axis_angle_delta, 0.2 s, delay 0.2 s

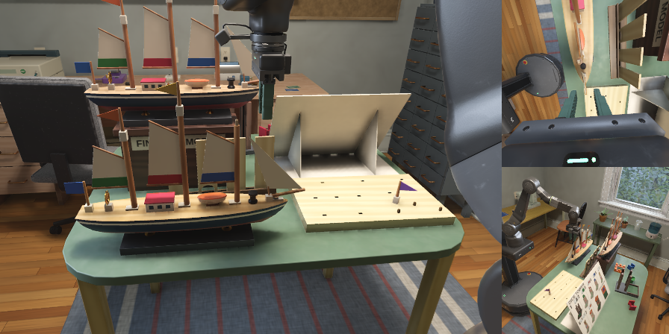R 588 132 311, 0 0 -100, 100 -7 0, 32. Base. Camera -97 303 524, 88 -18 -44, -19 -98 2

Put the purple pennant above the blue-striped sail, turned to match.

position: 0.2 -9.8 -4.0; rotation: -0.46 0.30 -0.84 1.2
base: 0.0 0.0 0.0
